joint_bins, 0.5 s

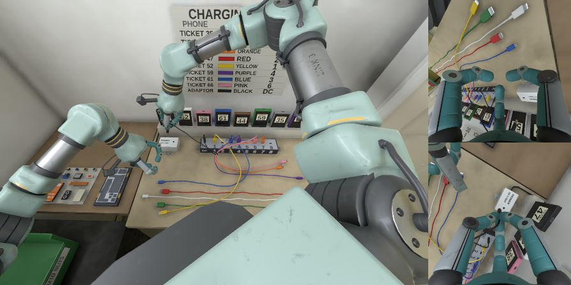R joints 113 32 -126 96 127 -59 104, 555 -142 169, 13 25 -96, 81 -59 -4, 0, tips 0 -9 147, 7 4 148, -6 4 147. L joints 64 13 -63 89 122 -115 -18, 460 -39 101, -23 -35 -91, 51 75 -42, 24, tips 0 20 132, 17 -10 132, -17 -10 133. Torso joints 488. Base. Head -33 50. Camera 92 -43 599, 54 -35 -77, -54 -84 0

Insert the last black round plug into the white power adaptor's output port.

100 98 137 75 143 73 209 0 128 128 128 128 128 128 128 128 128 151 125 79 174 115 109 197 43 128 128 128 128 128 128 128 128 128 128 128 128 128 128 128
